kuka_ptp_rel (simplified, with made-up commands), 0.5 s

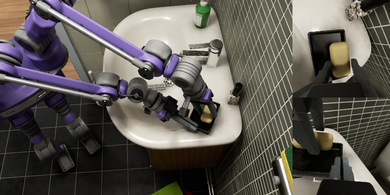R joints -51 59 115 -42 32 43, 562 454 876, 75 43 -50, 50 -87 0, 3. L joints 28 33 106 -2 63 93, 562 512 914, 28 24 -93, 81 46 36, 41. Torso joints 291. Camera 790 160 1774, -41 23 -88, 58 81 -6

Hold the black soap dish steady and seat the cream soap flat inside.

R: GRIP(0.0)
L: PTP_REL {A1 0.06, A2 1.33, A3 2.28, A4 0.03, A5 -0.01, A6 -0.06}
L: GRIP(31.2)
